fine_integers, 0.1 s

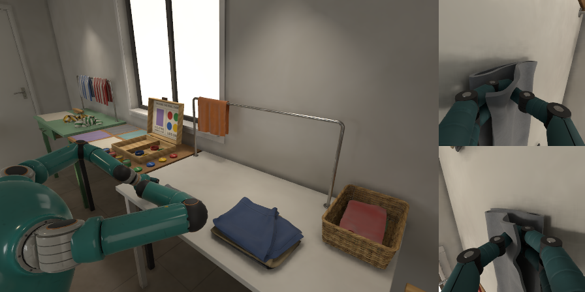R 577 -93 43, 71 0 -70, -70 1 -71, 0, tips 0 -7 146, 12 3 146, -12 4 148. L 588 102 42, 71 1 -70, 70 -2 71, 0, tips 0 4 141, 12 -7 144, -12 -6 144. Base. Camera -13 -823 695, 71 60 -36, 64 -76 0
57699,-9288,4277,-17442,17669,-7314,0,0,-665,14595,1151,319,14641,-1151,429,14754,58824,10227,4184,17773,17465,7453,0,0,418,14072,1152,-668,14442,-1151,-606,14426,0,0,0

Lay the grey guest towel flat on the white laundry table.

58098,-9294,4676,-17449,17677,-7309,11,0,2335,12595,1151,-1881,13341,-1151,-2071,13254,59023,10224,4583,17777,17471,7448,0,0,-1382,12972,1151,1032,13542,-1151,1194,13526,9,-6,0
